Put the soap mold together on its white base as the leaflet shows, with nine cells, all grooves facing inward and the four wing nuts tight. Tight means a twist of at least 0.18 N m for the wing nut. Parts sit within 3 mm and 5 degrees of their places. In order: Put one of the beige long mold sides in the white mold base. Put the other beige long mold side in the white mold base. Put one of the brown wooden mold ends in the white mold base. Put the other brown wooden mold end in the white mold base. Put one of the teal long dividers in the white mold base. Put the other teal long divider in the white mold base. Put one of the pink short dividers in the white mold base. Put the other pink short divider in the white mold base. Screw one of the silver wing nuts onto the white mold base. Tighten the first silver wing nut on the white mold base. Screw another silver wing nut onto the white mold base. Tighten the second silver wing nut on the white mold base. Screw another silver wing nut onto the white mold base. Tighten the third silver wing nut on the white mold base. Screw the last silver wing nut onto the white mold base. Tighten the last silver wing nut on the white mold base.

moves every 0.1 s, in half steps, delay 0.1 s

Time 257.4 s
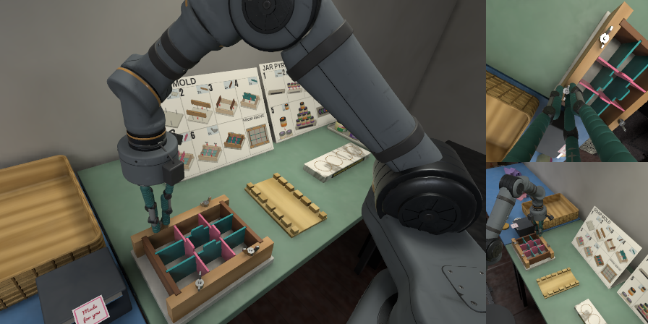C534 R463613350499600500591500541016e509506333

hold
R500500500500548500500e504504499
R500500500500596500500
R500500500500616500500
R500500500499618498500
R500500500497618500500
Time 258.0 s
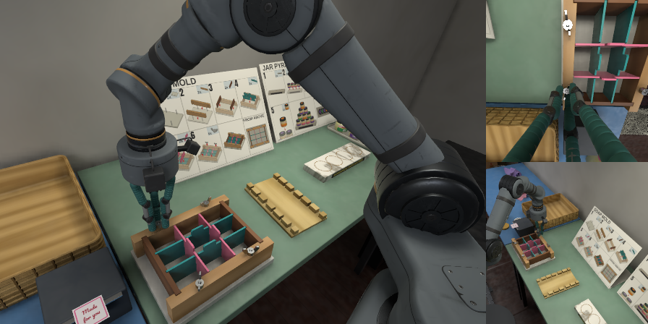C534 R463613350499600501597501475016e509506333

R498500501498616501500e504508502
R498500501498616501500
R498500501498618501500
R498500501498618501500
R498500501498616501500
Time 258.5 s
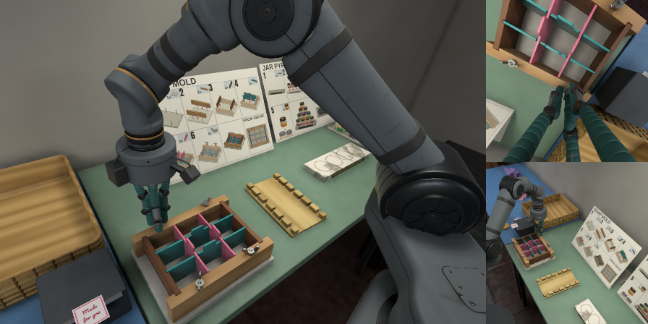C534 R462613350500600501523501403015e509508333

R498500501500618503500
R498500501500618503500e508506501
R498500501500618503500
R500500500500616503500
R500500500501618502500
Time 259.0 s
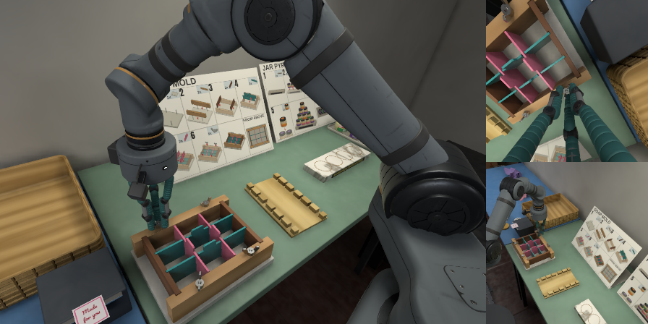C534 R462613350500600500424500435015e510509333

R500500500501618502500
R500500500501616502500
R500500500501618502500e509508498
R500500500501618502500
R500500500501616502500
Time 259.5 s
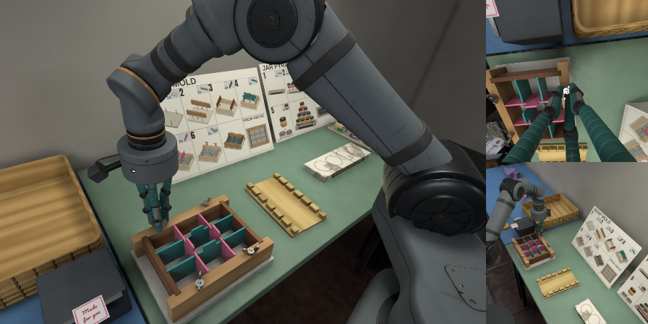C534 R463613350500600500412500547015e511510333

R500500500500616500500
R500500500500618500500
R500500500500618500500
R500500500502610499528
R500500500502570499500
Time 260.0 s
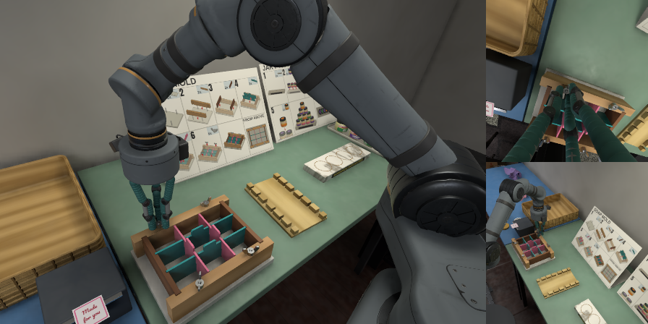C534 R463613350499600500489500599016e512510334

hold
hold
hold
R500500500500500500500
hold
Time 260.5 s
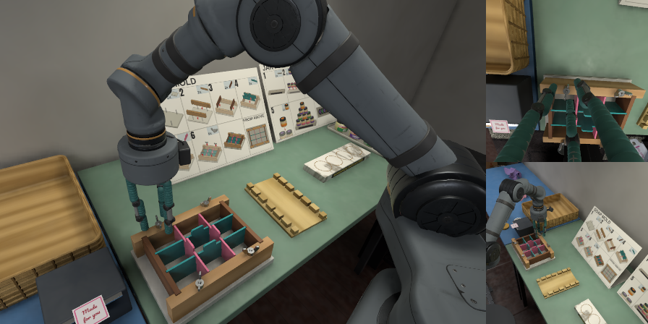C534 R463613350500600500510500600044e511510333

hold
R500500500500452500500e504502499
R500500500500402500500
R501500502500384500500
R498500501500384500500
R498500501500382500500
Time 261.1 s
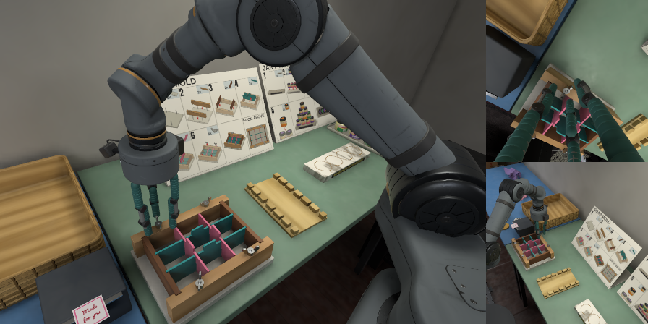C534 R463613350499600500446499584044e511510333

R500500500500382500500
R500500500500384500500e498502501
R500500500500384500500
R500500500500384500500
R499500498500382500500
